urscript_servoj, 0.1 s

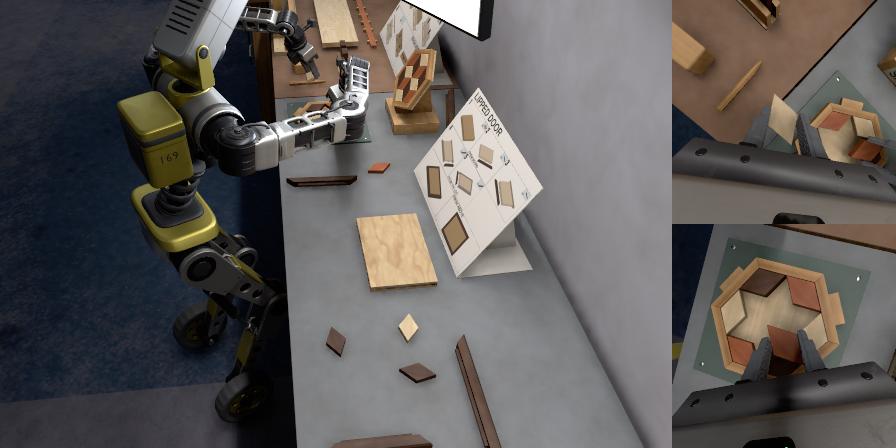R joints 85 4 -90 57 -77 67 -42, 530 93 897, -2 45 -89, 100 3 0, 37. L joints 97 54 -98 97 -105 71 50, 551 276 943, 42 3 -91, 6 -100 0, 37. Torso joints 371. Base. Camera -360 -1220 1897, 41 60 -69, 83 -56 0
servoj([1.4817, 0.0635, -1.5621, 1.0015, -1.3419, 1.1677, -0.7263]) # right
rq_move(169) # right
servoj([1.6878, 0.9450, -1.7021, 1.7000, -1.8361, 1.2354, 0.8760]) # left
rq_move(169) # left
set_torso([0.371])
set_base([0.000, 0.000, 0.0000])

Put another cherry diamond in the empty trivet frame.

servoj([1.4755, 0.0436, -1.5615, 0.9723, -1.3421, 1.1693, -0.7508]) # right
rq_move(182) # right
servoj([1.6834, 0.9535, -1.7010, 1.6624, -1.8452, 1.2365, 0.8726]) # left
rq_move(182) # left
set_base([0.000, 0.000, 0.0002])
